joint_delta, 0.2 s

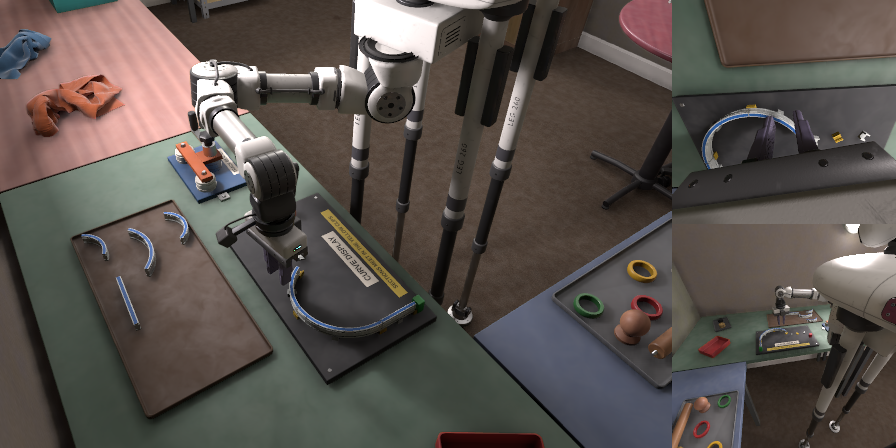R joints 46 95 -81 115 -82 96 -104, 672 91 83, 0 0 -100, -10 -99 0, 26. Torso joints 609. Base. Camera 1085 566 809, -55 -46 -70, -65 76 1

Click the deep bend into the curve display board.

R504514498484511496656500 B500500500
